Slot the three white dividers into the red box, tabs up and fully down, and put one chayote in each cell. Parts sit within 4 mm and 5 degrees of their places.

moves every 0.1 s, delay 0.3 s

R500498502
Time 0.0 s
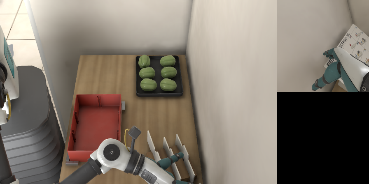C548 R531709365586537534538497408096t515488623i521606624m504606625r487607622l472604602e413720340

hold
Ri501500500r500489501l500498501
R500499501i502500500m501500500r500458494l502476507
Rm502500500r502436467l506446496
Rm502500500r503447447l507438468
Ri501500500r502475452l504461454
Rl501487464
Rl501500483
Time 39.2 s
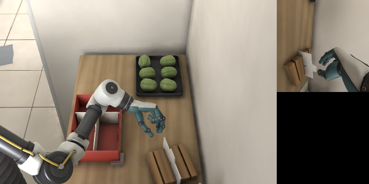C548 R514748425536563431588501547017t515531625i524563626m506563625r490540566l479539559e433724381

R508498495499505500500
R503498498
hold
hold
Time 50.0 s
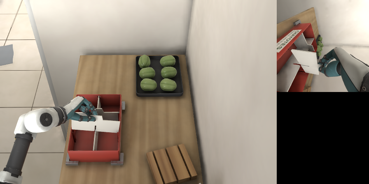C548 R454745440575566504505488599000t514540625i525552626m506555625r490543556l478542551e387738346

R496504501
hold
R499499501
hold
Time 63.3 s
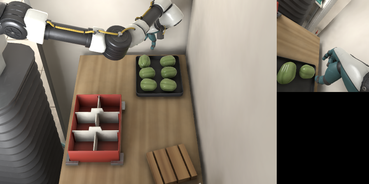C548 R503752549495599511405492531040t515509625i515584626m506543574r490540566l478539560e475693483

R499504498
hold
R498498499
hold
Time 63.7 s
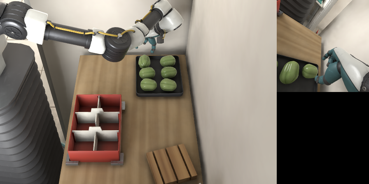C548 R503757548495599511405492531040t515509625i515584626m506543574r490540566l478539560e474695483

hold
R498508499
R498519499
R498526499
R498526499
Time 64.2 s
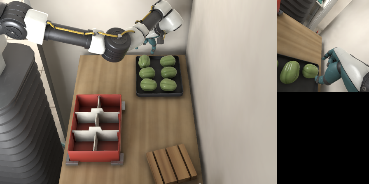C548 R503757548496599511405492531040t515509625i515584626m506543574r490540566l478539560e474696483

R498522499
R498518500
R498513500
R497510499
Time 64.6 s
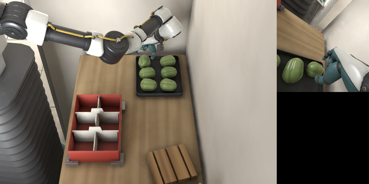C548 R503768547495599511405492532040t515509625i515584626m506543574r490540566l478539560e471703488

R498504499
hold
hold
Rt500505500i500495500
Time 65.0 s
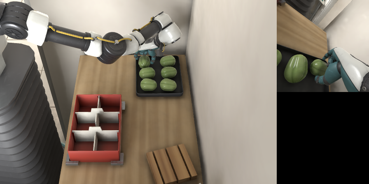C548 R503774547495599511405492531040t515509625i515584626m506543574r490540566l478539560e469706491

Rt500511500i500489500
Ri500488500
Rt500500499
Rt500502499i500496499r500500499l500500499
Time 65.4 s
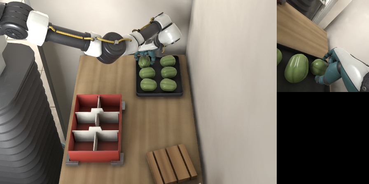C548 R503774548495599511405492531034t515513625i515580626m506543574r490540566l478539560e469706491

Rt501508499i501492499m500500497r500500497l501500497
Rt501515498i501490498
Rt501514499m500500497r500500497
Rt500515498i501487498m500500497r500500497l501500497
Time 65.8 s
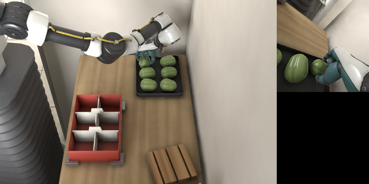C548 R503774548495599511405492531032t515513624i515576625m506544573r490540564l479539558e469706491

Ri501486497m500500497r500500497
Rm500500497r500500497
Ri502486498m500500497r500500497l500500498
R498492499
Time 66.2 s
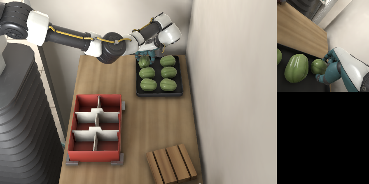C548 R503774548495599511405492531030t515515624i515576625m506544569r490540561l479539555e469706491

R498482499m500500497r500501497l500500498
R498470499
R498461498m500500497l500501498
R492461498499498498500
R480470498498494495500m500501498r499501499
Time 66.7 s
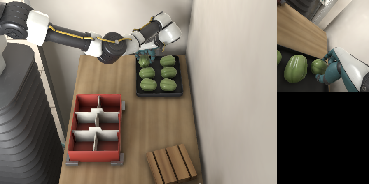C548 R503770548495599511405492531029t515515624i515576626m506544566r491540558l479539553e471703488

R465487499496490492500
R454505498495488490500r499501499l500501499
R447514497495487490500
R444514497495487492500
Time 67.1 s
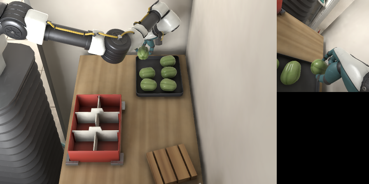C548 R496757547502600508403500524030t515515624i515576626m506544563r490541557l479540552e476690478

R444508497496489495500r500502500l500501500
R443503497497490498500
R444497496498491500500
R444493497499492502500
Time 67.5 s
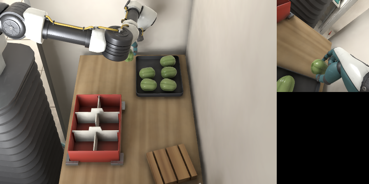C548 R478763546512599502401512508030t515515624i515576626m506545563r490542556l478541551e476687474

R445490496500493503500
R445487497500494505500
R446484497501494506500
R446482497502495507500
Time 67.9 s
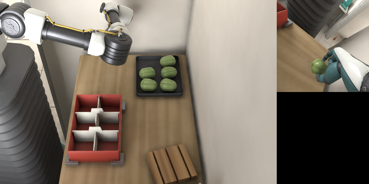C548 R455762545512599502401512496030t515515624i515576626m506545563r490543556l478542551e475691472

R448481497502496507500
R451480497502497508500
R456481498502497508500
R463484498502497507500
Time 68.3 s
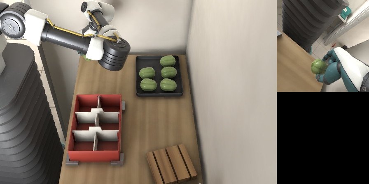C548 R430755543503600504401503488030t515515624i515576626m506545563r490543556l478542551e473697472

R471487499502498506500
R478490499501499504500
R486493500501499502500
hold
